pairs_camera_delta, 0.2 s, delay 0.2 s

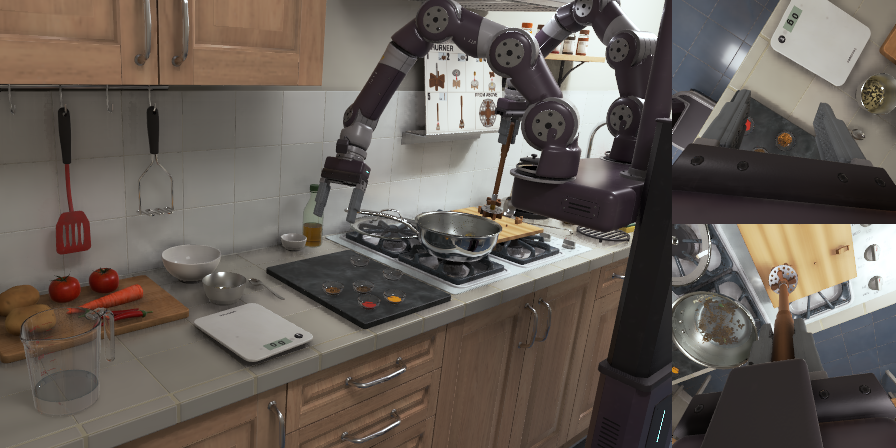R 519 -256 1835, -10 93 36, 89 -8 44, 23. L -3 -22 1340, -26 96 -13, -89 -18 42, 70. Base. Camera 603, 6 -96 -29

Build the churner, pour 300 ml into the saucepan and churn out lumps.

R: position x=-2 y=-16 z=-86 rotation rx=+8.0 ry=-11.6 rz=+1.7 grip=-23 | L: position x=+1 y=+0 z=-2 rotation rx=+0.1 ry=+0.0 rz=+0.0 | base forward=+0 left=+0 turn_left=+0.0
